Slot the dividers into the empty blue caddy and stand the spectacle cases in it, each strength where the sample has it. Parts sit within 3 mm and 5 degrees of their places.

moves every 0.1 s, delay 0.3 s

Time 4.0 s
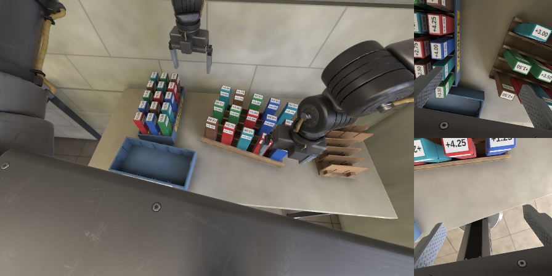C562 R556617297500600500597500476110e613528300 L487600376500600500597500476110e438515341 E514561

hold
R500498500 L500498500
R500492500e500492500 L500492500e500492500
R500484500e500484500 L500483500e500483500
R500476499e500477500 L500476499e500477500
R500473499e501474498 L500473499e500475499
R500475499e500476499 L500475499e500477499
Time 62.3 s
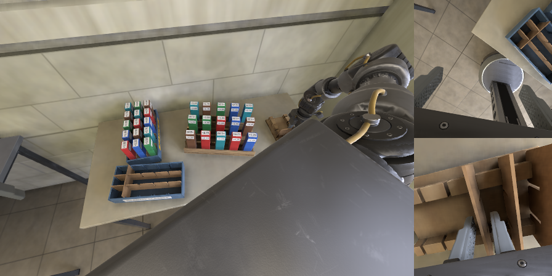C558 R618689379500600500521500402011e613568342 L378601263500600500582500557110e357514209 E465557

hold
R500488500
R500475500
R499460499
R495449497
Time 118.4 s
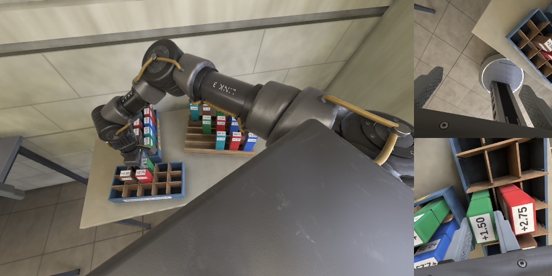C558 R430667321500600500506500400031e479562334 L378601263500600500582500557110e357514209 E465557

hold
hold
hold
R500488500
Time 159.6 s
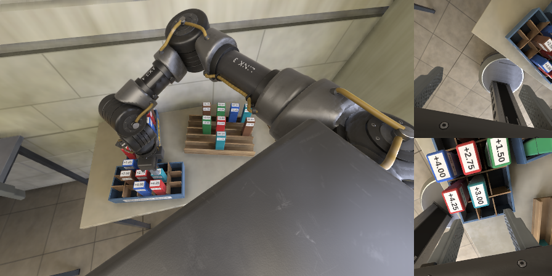C558 R457648314499600501496499600058e497551351 L378602263500600500582500557110e357515209 E465557

R550498535500502499500e555492522
R551499536500502500500
R551501535500502500500
R549502535500502499500
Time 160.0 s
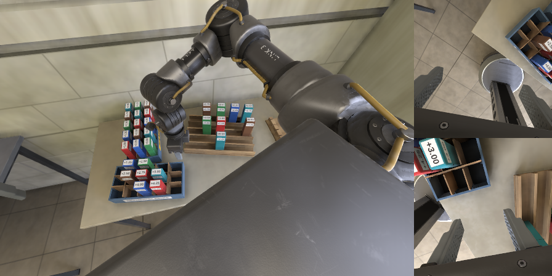C558 R478645329500600500498500600058e520548362 L378601263500600500582500557110e357514209 E465557

R549505536500502499500
R548507534500502500500e561500502
R545512531
R539515527
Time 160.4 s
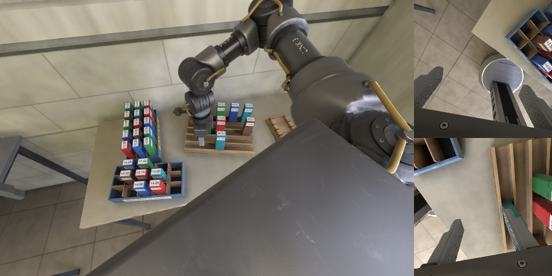C558 R499646344500600500501500600058e547548367 L378601263500600500582500557110e357514209 E465557

R527517519
R514515511
R505509504
hold
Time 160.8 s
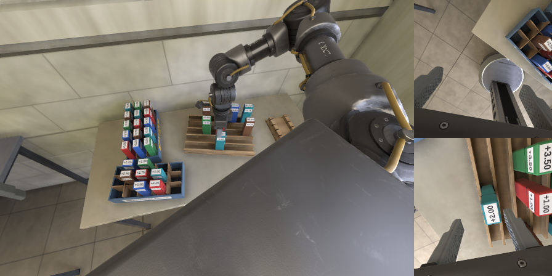C558 R516653356500600500502500600058e566551366 L378601263500600500582500557110e356515209 E465557

R499500500
R500500500500501500500
R500501500
R500508500
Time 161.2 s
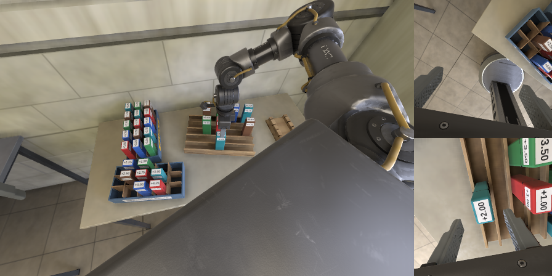C558 R517655357500600500502500600058e568553366 L378602263500600500582500557110e357514209 E465557

R500515500500500500485
R500521500
R499523500
R500520500
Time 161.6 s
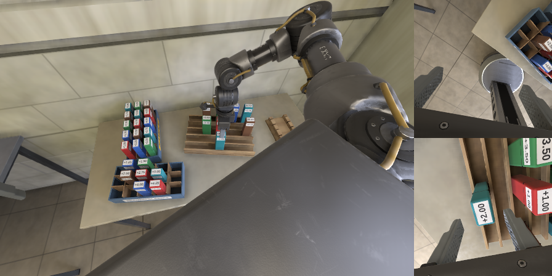C558 R517658357500600500503500600054e567555366 L378601263500600500582500557110e357515209 E465557

R501514500
R501507500e496503500
hold
R499500500
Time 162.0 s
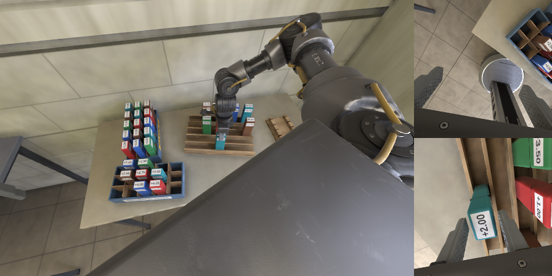C558 R517667357500600500503500600043e566561366 L378602263500600500582500557110e357514209 E465557

R500500499500501500484
hold
hold
hold
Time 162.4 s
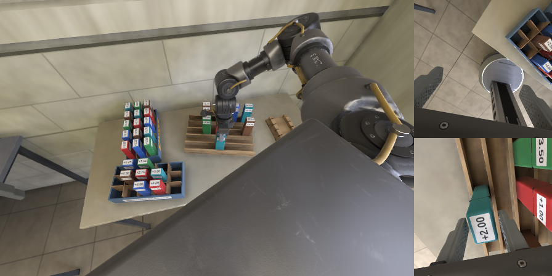C558 R517667357500600500504500600043e565560366 L378601263500600500582500557110e357514209 E465557

R500500500500499500493
hold
hold
R500489500
R500477500
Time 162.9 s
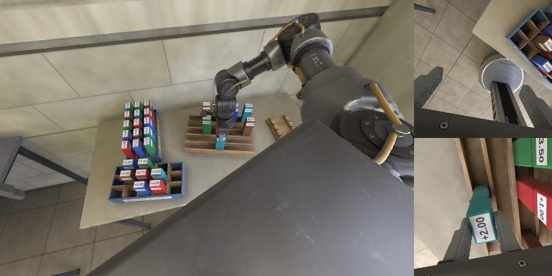C558 R517667357500600500503500600031e565560366 L378601263500600500582500557110e357514209 E465557

R498467499
R496463497500498499500
R486466491500487499500e486477502
R476474486500475500500e475480503
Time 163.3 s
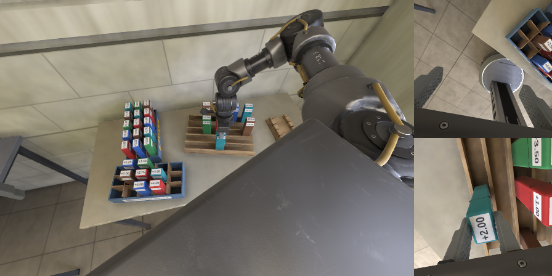C558 R517661357500600500503500600031e567555366 L378601263500600500582500557110e357514209 E465557

R475483485500466500500e471486502
R476488486499461500500e472490501
R478491487499459500500
R479492487500460500500
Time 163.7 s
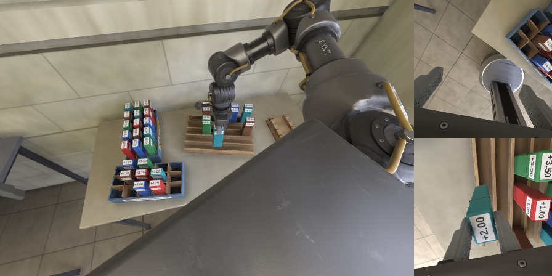C558 R510648353500600500479500598031e559547367 L378601264500600500582500557110e357514209 E465557

R480493487500460500500
R479493487500460500500
R478494487500460500500e474493498
R479495487500460500500e474492497
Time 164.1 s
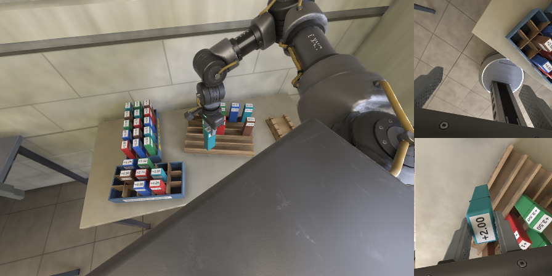C558 R501644347500600500427500569031e548544367 L378601263500600500582500557110e357514209 E465557

R479495487500459500500e474492496
R479495487499460500500e474492495
R479496487499460500500
R479496487500460501500
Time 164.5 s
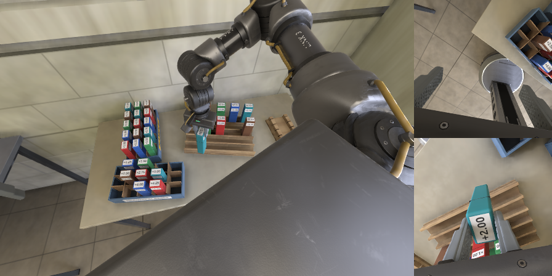C558 R492642342500600500401500515031e537541366 L378601263500600500582500557110e357514209 E465557

R479497487500459501500
R479497487500459500500
R479498487500459500500
R478499487500459500500e474494490
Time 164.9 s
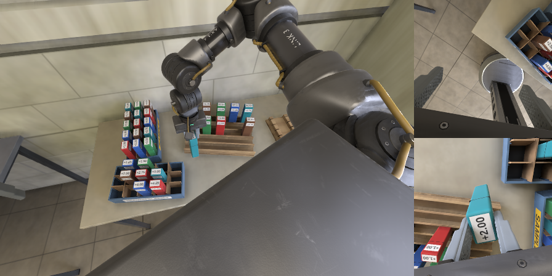C558 R483640336500600500410500457031e526539363 L378601263500600500582500557110e357514209 E465557

R479500487500460500500e474494489
R479500487500460500500e474496488
R478502486500461500500e473499487
R478505486500466500500e474501487
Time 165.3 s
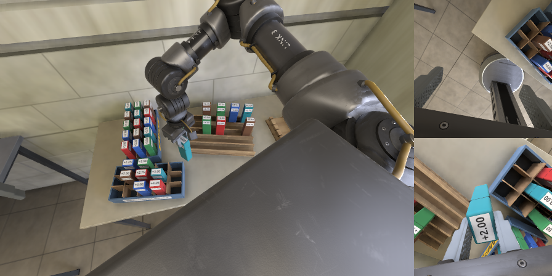C558 R473639331500600500450500413031e515537359 L378601263500600500582500557110e357514209 E465557

R481510488500478500500
R486512491500489501500
R493508496
R499503499500499500500
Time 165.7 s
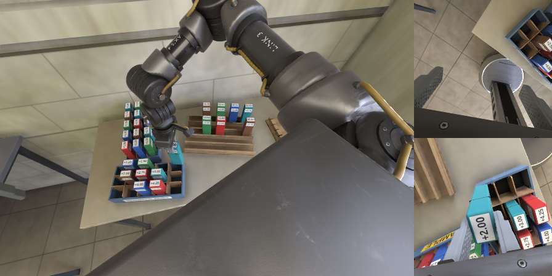C558 R463642324501600500503500400031e504538354 L378601263500600500582500557110e357514209 E465557

R501500500
hold
R500501500
R500509500
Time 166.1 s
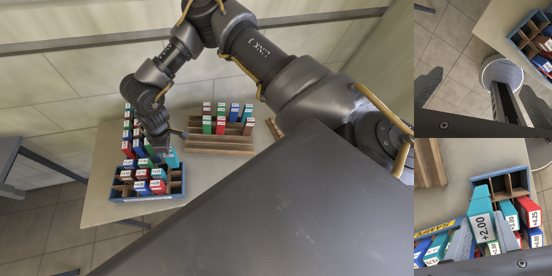C558 R461644323500600500507500400031e502540353 L378601263500600500582500557110e357514209 E465557

R501519500500501500500
R501531500
R501539501
R500537500
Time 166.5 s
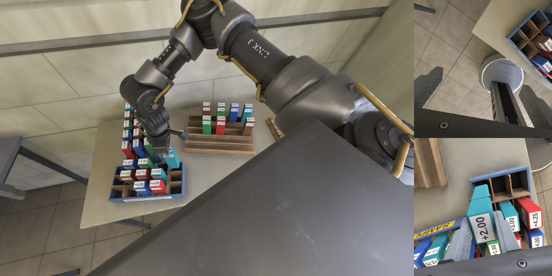C558 R462647323500600500506500400031e501543353 L378601264500600500582500557110e357514209 E465557

R500531500
R500521500
R501514500
R500507500
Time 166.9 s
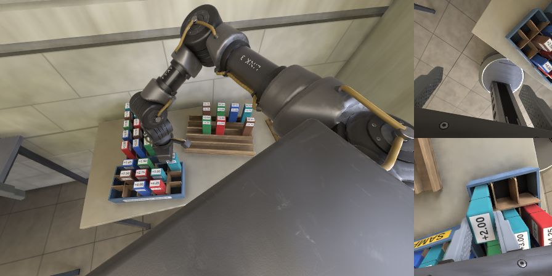C558 R462662323500600500506500400031e500556352 L378601263500600500582500557110e357514209 E465557

R500503499500500500510
R500500499500500500508
hold
hold
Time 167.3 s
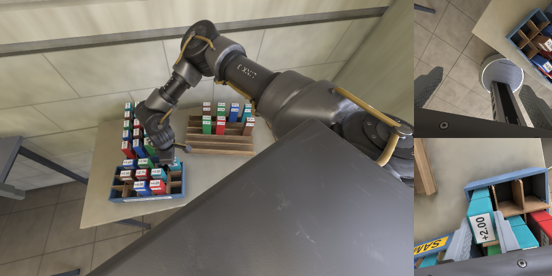C558 R462667324500600500506500400031e499559352 L378601263500600500582500557110e357514209 E465557

hold
hold
R501490500
R501479501
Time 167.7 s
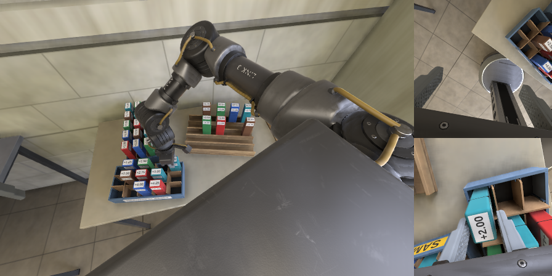C558 R462667323500600500506500400039e499559352 L378601263500600500582500557110e357514209 E465557

R502470505e506473506
R506466512500500500519e513470508
R512469528e524470513
R519476542499501500500
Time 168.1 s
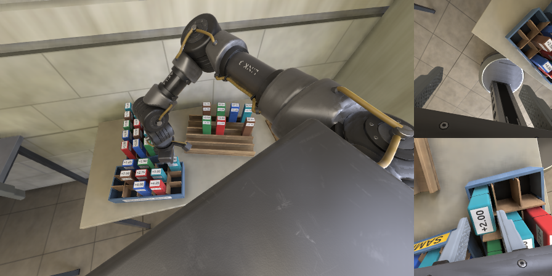C558 R462660324500600500506500400039e501553353 L378601263500600500582500557110e357514209 E465557

R524482551
R526487555
R525491555500501500500
R524493554
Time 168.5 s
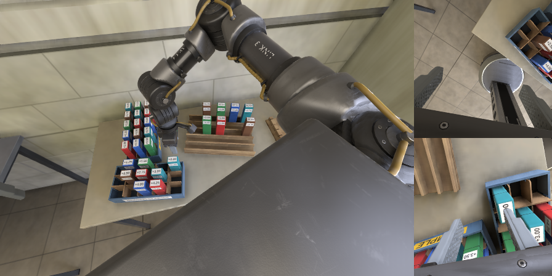C558 R471648343500600500505500400058e514543360 L378601263500600500582500557110e357514209 E465557

R524495554501502499500e533502509
R525497555
R526500555500501500500e524507505
R525501556500501500500e523511505
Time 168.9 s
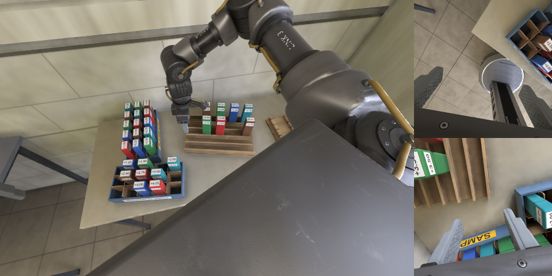C558 R480645364500600500503500400058e530541365 L378601263500600500582500557110e357514209 E465557

R525504555
R525507554501501500500e509518502
R522512550501501500500
R519516542
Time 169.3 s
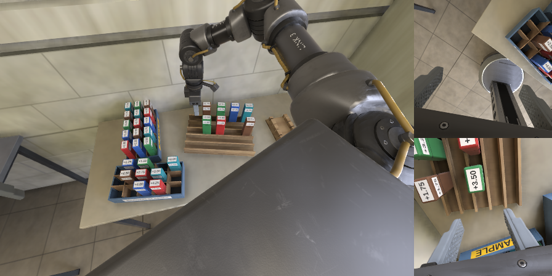C558 R490646387500600499502499400058e539545366 L378601263500600500582500557110e357514209 E465557

R512517528
R507516515e495518499
R502510505e499514499
R500504501
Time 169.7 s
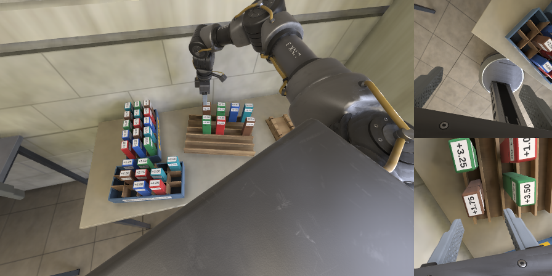C558 R499652405500600500501500400058e538552366 L378601263500600500582500557110e357514209 E465557

hold
hold
hold
hold
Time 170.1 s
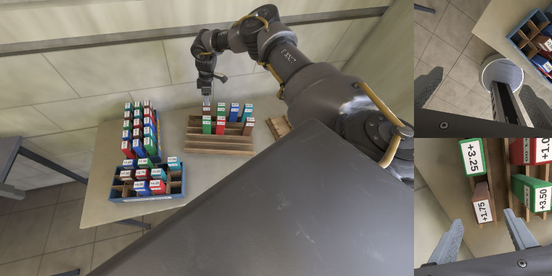C558 R499655406500600500501500400058e537556366 L378601263500600500582500557110e357514209 E465557

R500508500500501500500
R501516500500501500485
R501522499
R500523500
R500520500
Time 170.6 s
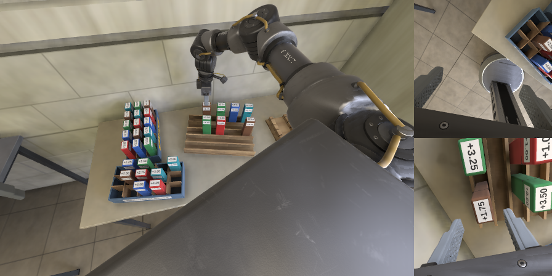C558 R499657406500600500500500400058e536558366 L378601263500600500582500557110e357514209 E465557

R500515500
R500507500
hold
hold
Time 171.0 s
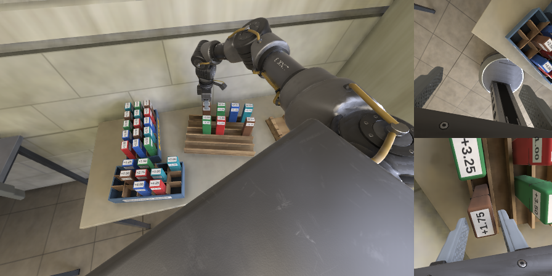C558 R500666406500600500500500400043e534565365 L378601263500600500582500557110e357514209 E465557

R500500500500500500484
hold
hold
hold
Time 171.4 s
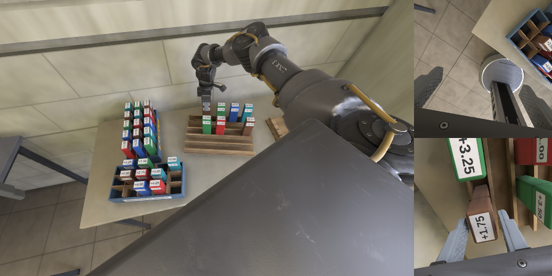C558 R499667406500600500500500400039e534565365 L378601263500600500582500557110e357514209 E465557

hold
R500500500500500500493
R500500500500500500504
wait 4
R501489500
R500476500
R500461499
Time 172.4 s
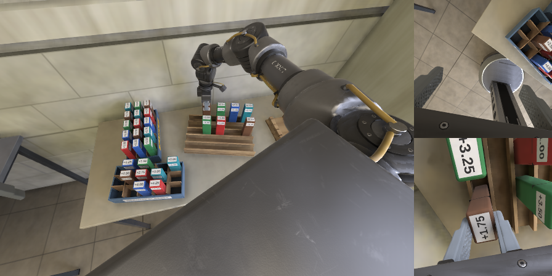C558 R499667406500600500500500400031e534565365 L378601263500600500582500557110e357514209 E465557

R499449497
R496441493
R492441487
R487445479
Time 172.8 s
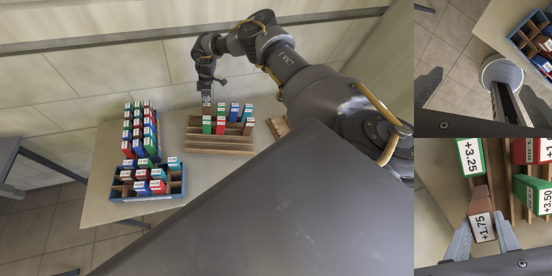C558 R499652406500600500500500400031e539554366 L378601263500600500582500557110e357514209 E465557

R481449472
R477455464e498467495
R474462458499499500500e492466493
R471470454499498500500e487471492
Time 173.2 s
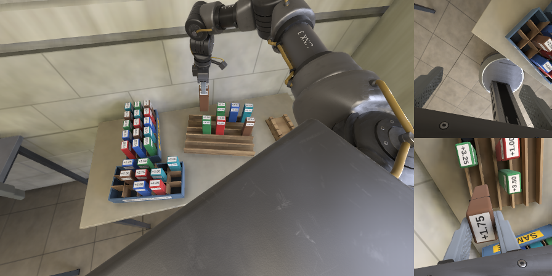C558 R494628398500600501500501400031e542539366 L378601263500600500582500557110e357514209 E465557

R469477451e481475491
R467483449500499500500e478480491
R466488448500499500500e474486491
R467493448499498500500e470493491
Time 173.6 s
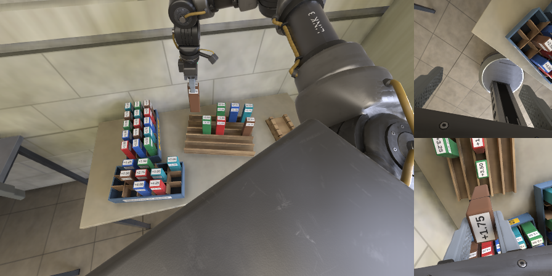C558 R482615379500600500502500400031e538526363 L378601263500600500582500557110e357514209 E465557

R466497447e466496490
R466501447500499500500
R467504448500498500500
R467509448
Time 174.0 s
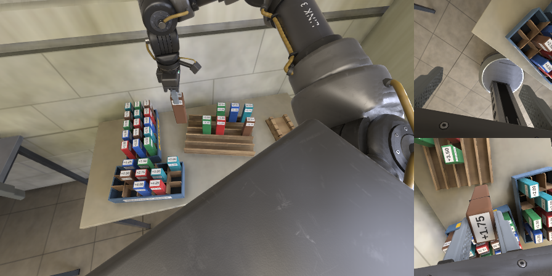C558 R468611357500600500504500400031e525522359 L378601263500600500582500557110e357514209 E465557

R468513449
R471518454500499500500
R475521461
R484521473
